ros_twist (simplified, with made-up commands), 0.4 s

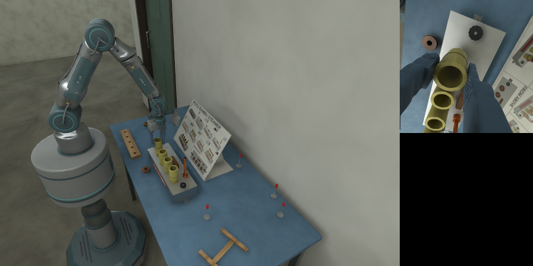R 438 -101 165, 0 0 -100, 100 4 0, 43. Base. Camera 113 -1123 1009, 39 70 -60, 88 -47 1

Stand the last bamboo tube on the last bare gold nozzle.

twist: {linear: {x: 0.000, y: 0.001, z: -0.020}, angular: {x: 0.00, y: 0.00, z: 0.00}}
gripper: {position: 0.034}
cmd_vel: {linear: {x: 0.000, y: 0.000}, angular: {z: 0.000}}
